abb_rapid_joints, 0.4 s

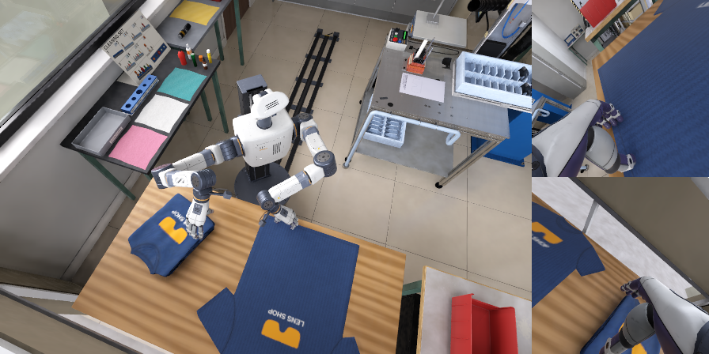R joints 136 67 -91 102 -102 115 -116, 458 -425 272, 0 0 -100, 74 -67 0, 96, tips 15 -12 123, 21 106 124, 4 106 125, -13 107 122, -28 104 102. L joints 109 -7 -102 83 84 -105 133, 511 -80 19, 0 0 -100, -67 -74 0, 61, tips 15 -9 125, 21 -84 125, 4 -85 125, -12 -85 121, -27 -87 109. Torso joints 466. Base. Camera 883 -324 1333, -44 17 -88, 38 93 -1
T_ROB_R: MoveAbsJ [136.1,67.4,-91.4,101.8,-101.9,115.1,-115.8], vmax, fine, tool0;
T_ROB_R: g_MoveTo 96.0;
T_ROB_R: Set_thumb [14.9,-12.0,123.1];
T_ROB_R: Set_index [21.1,105.6,124.2];
T_ROB_R: Set_middle [3.9,106.3,125.3];
T_ROB_R: Set_ring [-12.5,106.7,121.6];
T_ROB_R: Set_little [-28.1,104.4,102.2];
T_ROB_L: MoveAbsJ [108.6,-6.8,-102.1,83.2,83.8,-104.7,133.1], vmax, fine, tool0;
T_ROB_L: g_MoveTo 60.7;
T_ROB_L: Set_thumb [15.2,-8.9,124.7];
T_ROB_L: Set_index [20.8,-84.3,125.2];
T_ROB_L: Set_middle [3.9,-85.0,125.2];
T_ROB_L: Set_ring [-12.2,-85.5,121.5];
T_ROB_L: Set_little [-27.1,-87.1,109.2];
Set_torso [466.4];
Set_base [0.0,0.0,0.0];

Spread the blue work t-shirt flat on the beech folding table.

T_ROB_R: MoveAbsJ [136.2,67.3,-91.4,101.7,-101.9,115.1,-115.8], vmax, fine, tool0;
T_ROB_L: MoveAbsJ [107.5,-6.6,-101.4,83.2,82.6,-105.4,133.0], vmax, fine, tool0;
T_ROB_L: Set_thumb [15.4,-8.9,124.8];
T_ROB_L: Set_index [21.3,-84.2,125.2];
T_ROB_L: Set_middle [3.8,-85.1,125.3];
T_ROB_L: Set_ring [-12.2,-85.9,121.5];
T_ROB_L: Set_little [-27.0,-87.2,109.1];
